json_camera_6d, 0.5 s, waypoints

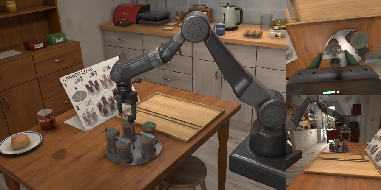R -71 91 1412, 8 91 40, 76 21 -62, 74. Base. Camera 1536, -8 -91 -40
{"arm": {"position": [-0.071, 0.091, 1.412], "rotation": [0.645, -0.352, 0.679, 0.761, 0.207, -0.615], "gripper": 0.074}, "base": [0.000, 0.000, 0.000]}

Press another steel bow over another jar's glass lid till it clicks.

{"arm": {"position": [-0.069, 0.115, 1.422], "rotation": [0.645, -0.351, 0.679, 0.761, 0.207, -0.615], "gripper": 0.064}, "base": [0.000, 0.000, 0.000]}
